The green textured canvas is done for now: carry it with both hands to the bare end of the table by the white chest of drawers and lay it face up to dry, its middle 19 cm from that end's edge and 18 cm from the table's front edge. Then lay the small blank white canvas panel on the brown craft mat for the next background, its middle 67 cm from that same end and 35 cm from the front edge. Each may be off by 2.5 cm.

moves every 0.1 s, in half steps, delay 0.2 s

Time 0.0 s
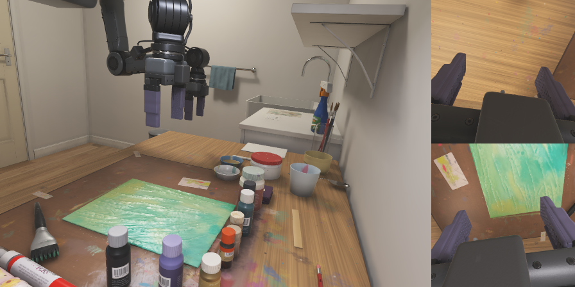C517 R473534396500600500466500406094e409440372 L481551501500600500466500406094e400507539

hold
B500495500
B501483500
B503468500
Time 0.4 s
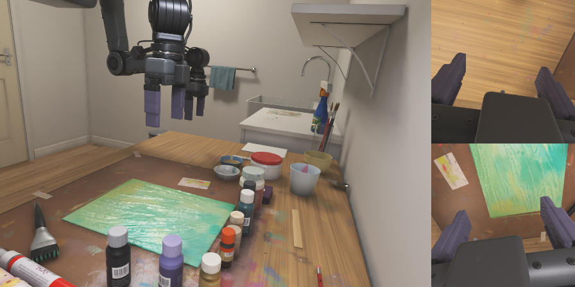C517 R473534396500600500466500406094e409440372 L481551501500600500466500406094e400507539

B504455500
B504447500
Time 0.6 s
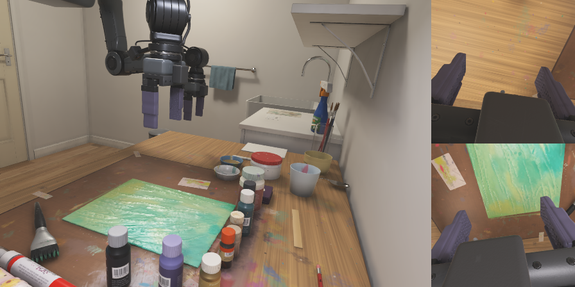C517 R471534390500600500466500406094e407440366 L480551495500600500466500406094e398507532

B504446500
B503452500
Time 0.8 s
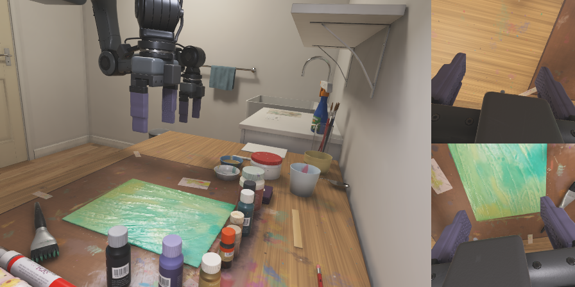C517 R469533381500600500466500406094e405440360 L477551486500600500466500406094e397507527

B502463501
B501477501
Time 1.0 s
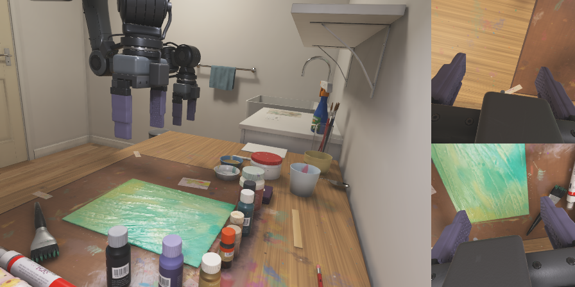C517 R464533366500600500466500406094e400440343 L473551471500600500466500406094e392507510

hold
hold
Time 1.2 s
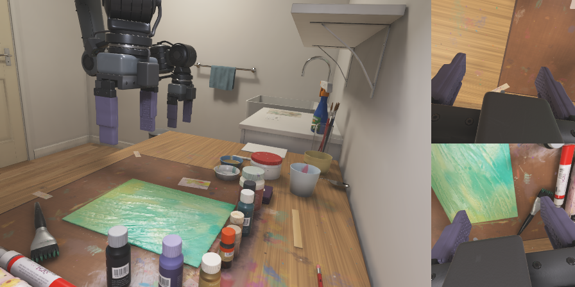C517 R463533361500600500466500406094e399440340 L472551466500600500466500406094e391507507

hold
hold
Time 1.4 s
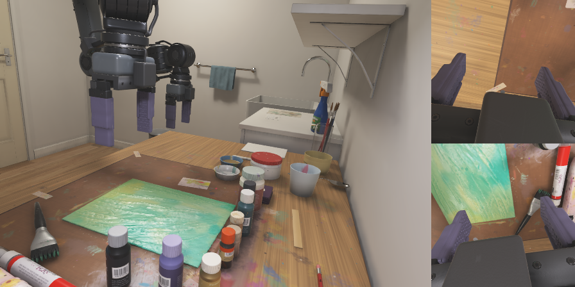C517 R463534361500600500466500406094e399440338 L472551466500600500466500406094e390507505

hold
hold
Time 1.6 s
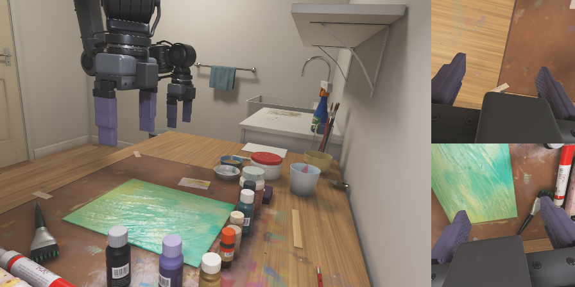C517 R463534362500600500466500406094e399440338 L472551467500600500466500406094e390507505

hold
R500508498500496500500 L502500496500504500500
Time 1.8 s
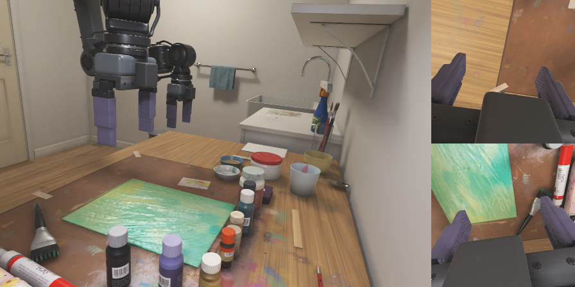C517 R463534362500600500466500406094e399440338 L472551467500600500466500406094e390507505

R498518498500490500500 L501500490500510500500
R496530496500482500500 L504500478500520500500
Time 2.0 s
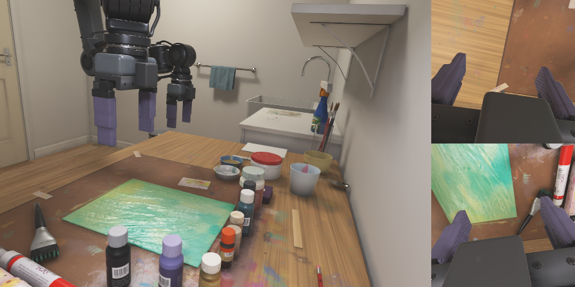C517 R463534361500600500467500406094e399440338 L472551466500600500465500406094e390507505

R496538494500472500500 L505500467500530500500
R495542490500458500500 L508500451500542500500
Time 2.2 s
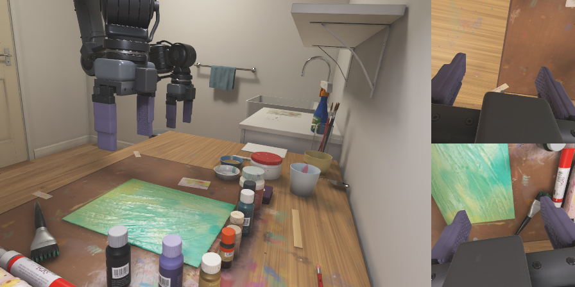C517 R463537361500600500474500404094e399441338 L472551464500600500458500409094e391507503

R493538489500446500500 L511500439500554500500
R491524487500438500500 L513500431500562500500
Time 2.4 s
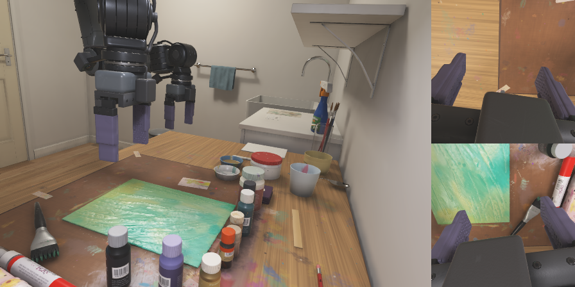C517 R462542360500600500489500401094e399443339 L473551459500600500444500417094e393507501

R491510487500434500500 L514498427500568500500
R491502485500432498500e497480488 L514496425500570500500
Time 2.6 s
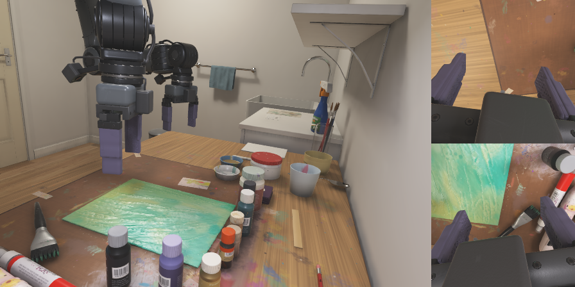C517 R461545359499600500506500400094e399443339 L474551453500600500431500428094e395506499

R489500485500432500500e495476488 L514494423498570500500
R489500485500432500500e497480490 L514490423498570500500
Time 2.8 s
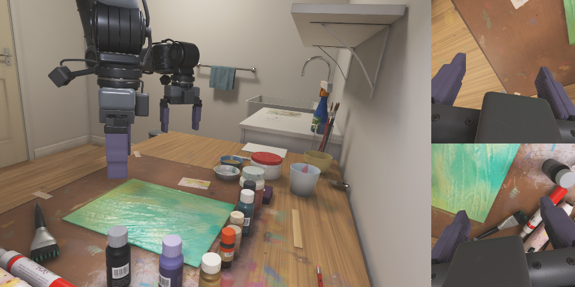C517 R460546358500600500532500405094e399442339 L476551445500600501414500449094e399505495

R491500487500432500500 L514488425500568500500
R491498487500436500500 L514486429500564500500
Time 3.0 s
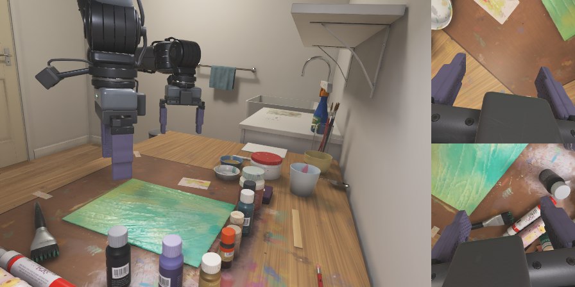C517 R459546356500600500561500420094e398439337 L477550434500600500402500481094e405501487

R491500489500442500500 L513486435500558500500
R493500489500454500500 L510488449498546500500
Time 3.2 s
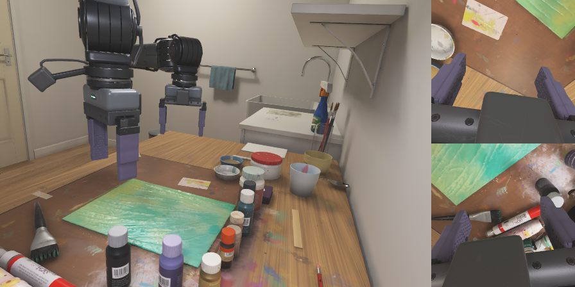C517 R458545354500600500579500438094e398437336 L479548426500600500400500506094e410498482

R493500493500466500500 L507488461498534500500
R496500496500478500500 L504492478500522500500
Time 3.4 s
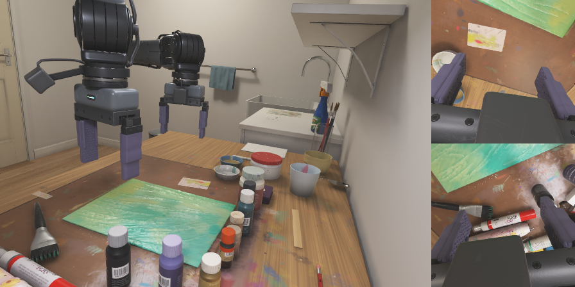C517 R457545353500600500587500451094e397436335 L480547421500600500402500521094e412496480

R498500498500488500500 L501496486500512500500
hold
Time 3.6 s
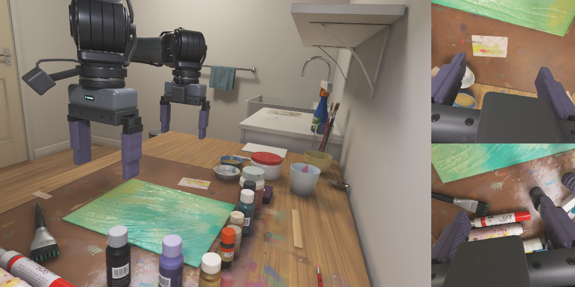C517 R456545352500600500593500462094e397435335 L481546417500600500406500533094e415493477

hold
R500500500500500500500 L502500502500500500500
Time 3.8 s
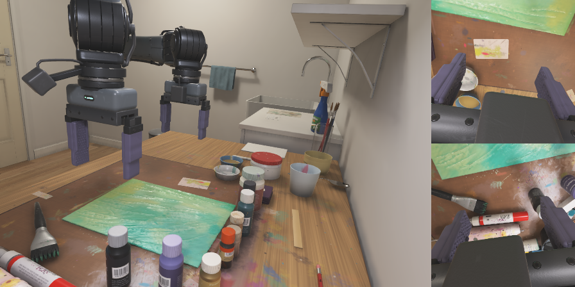C517 R456545352500600500593500464094e397435335 L481546417500600500406500535094e415493476

hold
hold
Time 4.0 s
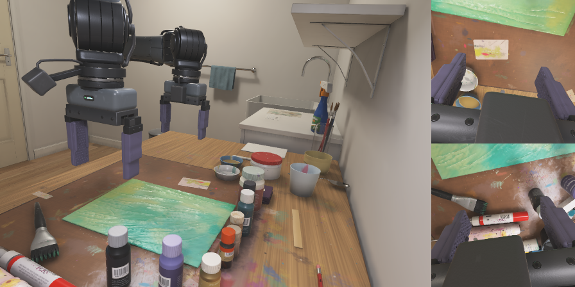C517 R456545352500600500593500464094e397435335 L481546417500600500407500536094e415493476

R500508500 L500506500
R500520500e502516502 L500520500e500518502
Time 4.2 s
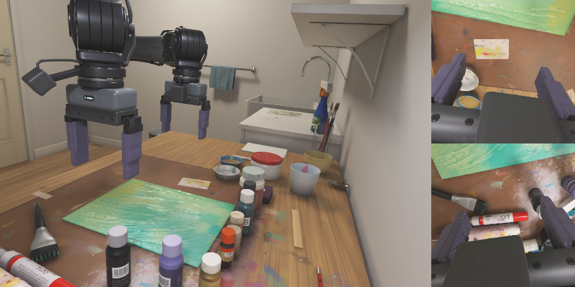C517 R456545352500600500593500464094e397435335 L481546417500600500407500536094e416493476

R500534500e502530502 L500534500e498536500
R500544500e502540502 L498544500e498544500
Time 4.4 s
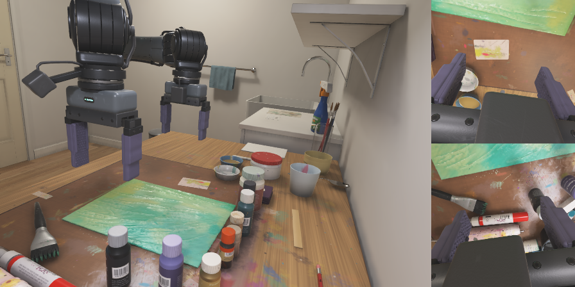C517 R456548352500600500593500464094e397437335 L481548417500600500406500535094e416494477

R500550500e502546504 L498550500e502542502
R500546500e500546502 L500546500e502542502
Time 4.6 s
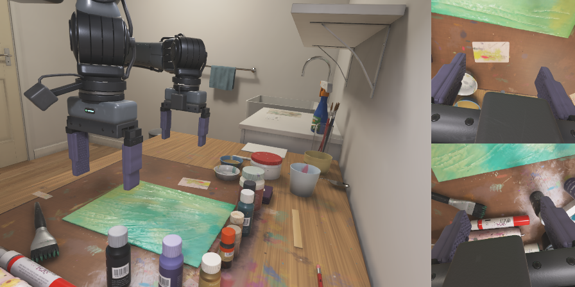C517 R456551352500600500593500464094e397439335 L481551417500600500407500536094e415497477

R500544500e500544500 L502542500e500542502
R500540500e500542500 L500540498e500540500
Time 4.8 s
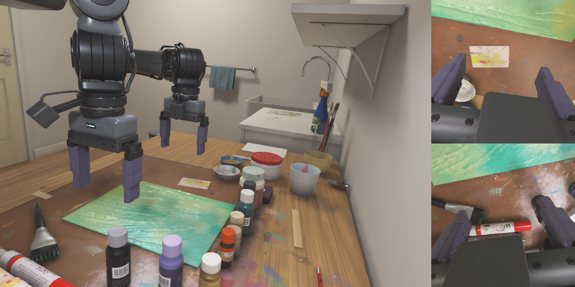C517 R456558352500600500593500464094e398446335 L481558417500600500406500535094e416504477

R500540500e500540500 L500540500e500540500
R500538500e500538500 L500538500e500540500
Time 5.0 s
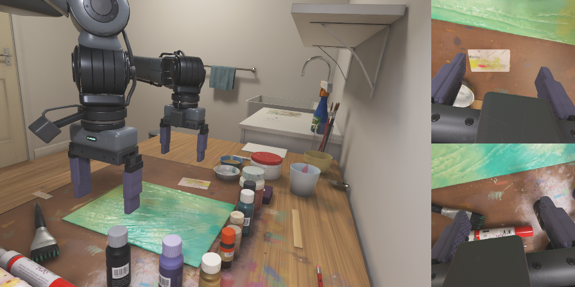C517 R456563352500600500593500464094e398451336 L481563417500600500407500536094e416508477

R500540500e500540500 L500540500e500540502
R500538500e500538498 L500538500e500540500
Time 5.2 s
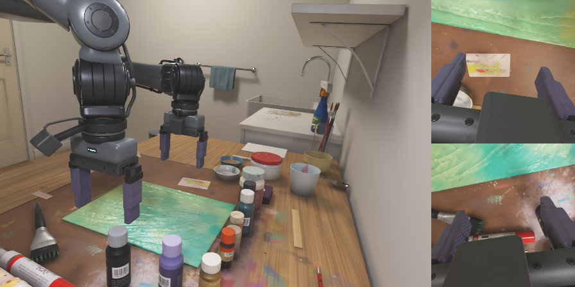C517 R456566352500600500593500464094e398453335 L481566417500600500407500536094e416510477

R500538500e500540498 L500538500e500542500
R500540500e500540498 L500540500e500542500
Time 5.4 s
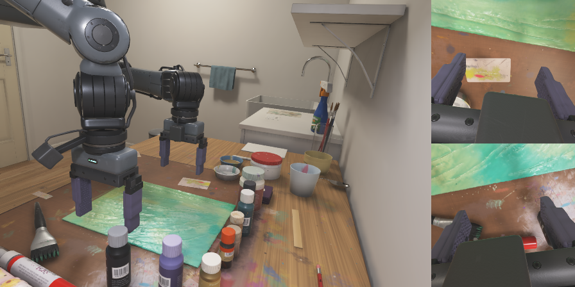C517 R456572352500600500593500464094e398460335 L481572417500600500407500535094e416517477

R500536500e500538498 L500536500e500542500
R500526500e498530496 L500526500e498538498
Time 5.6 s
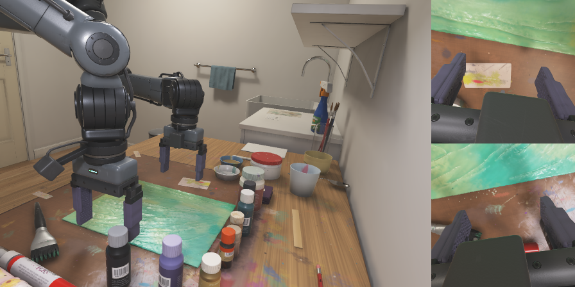C517 R456576352500600500593500464094e398465335 L481576417500600500406500535094e416522477

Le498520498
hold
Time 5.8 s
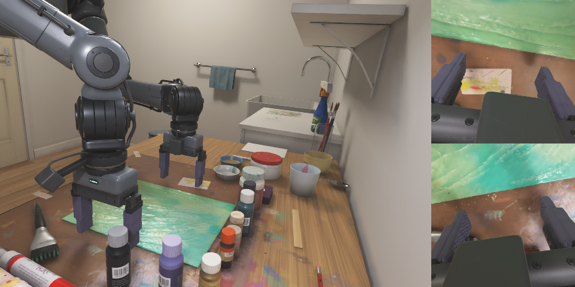C517 R456579352500600500593500464094e397468335 L481579417500600500407500536094e415526477

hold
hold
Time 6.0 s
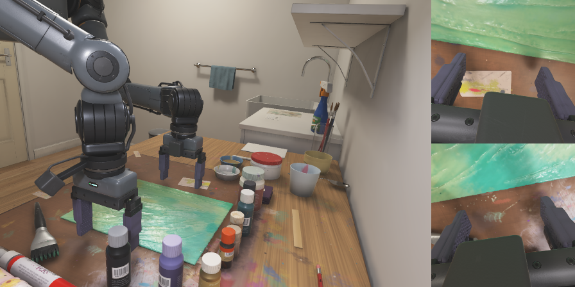C517 R456579352500600500593500464094e397468335 L481579417500600500407500536094e415527476

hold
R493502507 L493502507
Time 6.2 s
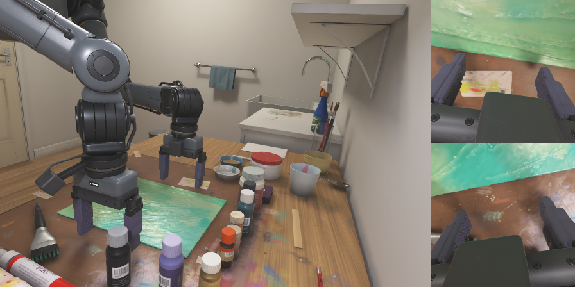C517 R456579352500600500593500464094e397468335 L481579417500600500407500536094e415527476

R485502515 L485502515
R478506522 L476506524
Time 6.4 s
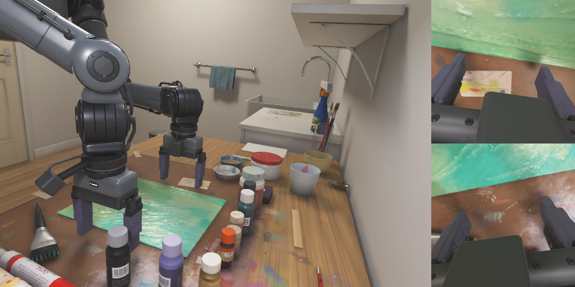C517 R456579353500600500593500464094e397468335 L480579417500600500407500536094e415527477

R476510524500498500500 L474510526
R485514519 L481516516
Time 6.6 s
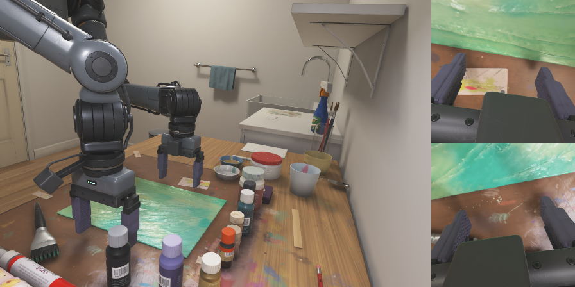C517 R454580354500600500593500464094e397468334 L479580419500600500406500535094e413528478

R495516512 L490518501
R503514510 L498514494
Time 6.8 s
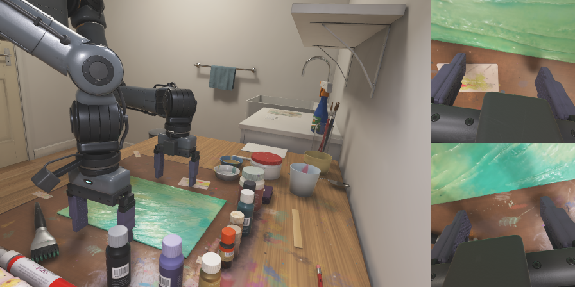C517 R451581357500600500594500465094e396469333 L476581422500600500406500535094e410530480

R505510508 L497510492
R503506510 L495506490
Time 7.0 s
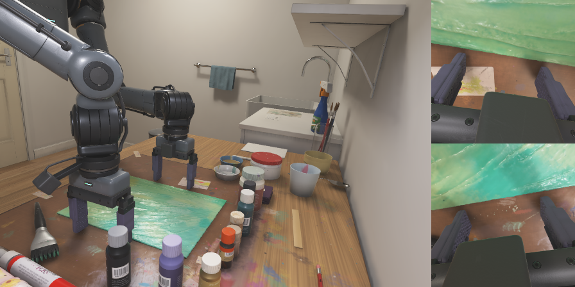C517 R451583358500600500594500465094e396470334 L475583421500600500407500536094e409531480

R503504512 L493506491500500500500
R503504514 L493506493
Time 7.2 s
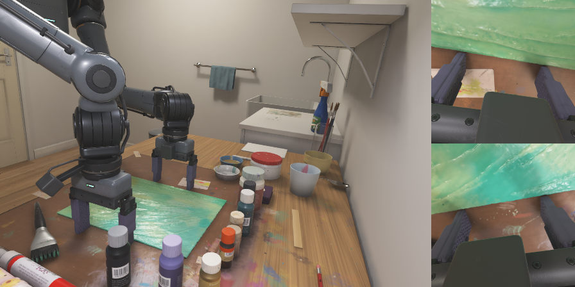C517 R452583359500600500594500465094e397471335 L475583420500600500406500535094e409531480

R503504516 L493506493
hold
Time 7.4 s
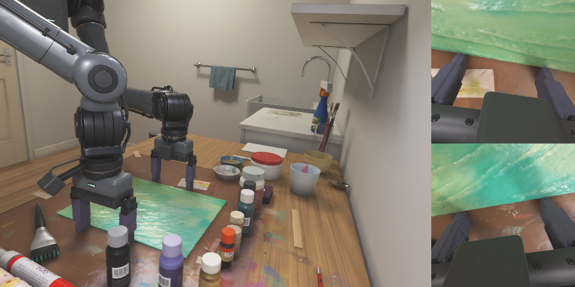C517 R452583359500600499594500465094e397471335 L475583419501600500406501535094e409531480

hold
hold
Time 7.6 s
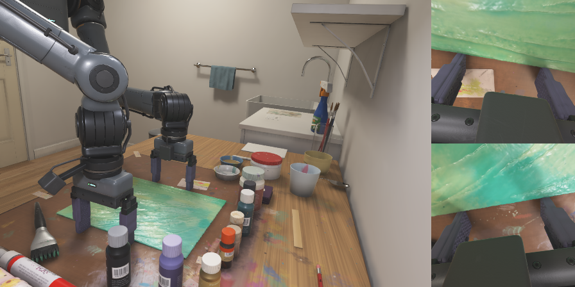C517 R452583359499600498594500465094e397471336 L475583419501600501406500535094e410531480

hold
Le492504499
hold
